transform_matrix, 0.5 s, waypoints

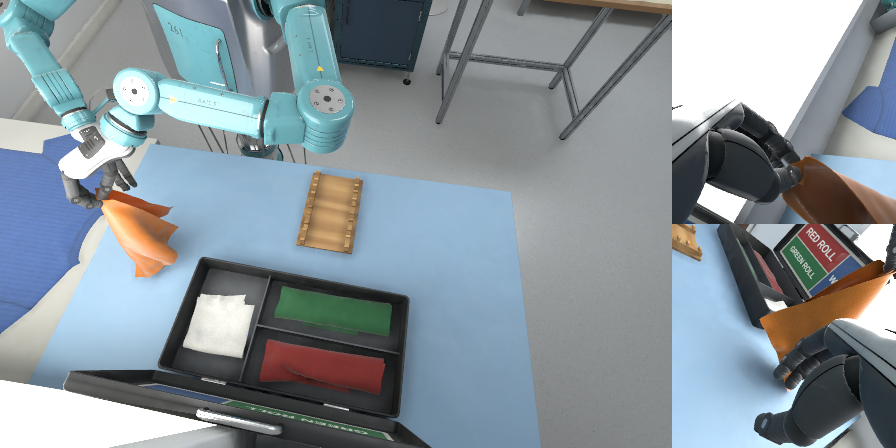R 442 -21 978, 10 18 -98, 46 86 21, 39, tips 15 20 124, 21 74 126, 4 74 126. L 545 119 1142, 29 -10 -95, -90 32 -31, 0, tips 16 -44 122, 22 -57 125, 4 -55 124. Base. Camera 647 639 1683, -42 -19 -89, -47 88 3
right matrix: -0.883 0.459 0.100 0.442 0.470 0.864 0.181 -0.021 -0.003 0.206 -0.978 0.978; gripper: 0.039; thumb: 0.015 0.020 0.124; index: 0.021 0.074 0.126; middle: 0.004 0.074 0.126
left matrix: -0.335 -0.897 0.288 0.545 -0.942 0.319 -0.103 0.119 0.000 -0.305 -0.952 1.142; gripper: 0.000; thumb: 0.016 -0.044 0.122; index: 0.022 -0.057 0.125; middle: 0.004 -0.055 0.124
base: 0.000 0.000 0.000

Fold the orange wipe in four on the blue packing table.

right middle: 0.004 0.074 0.125
left matrix: -0.311 -0.905 0.290 0.543 -0.951 0.296 -0.095 0.120 0.000 -0.305 -0.952 1.142; thumb: 0.017 -0.056 0.117; index: 0.020 -0.045 0.121; middle: 0.004 -0.052 0.123
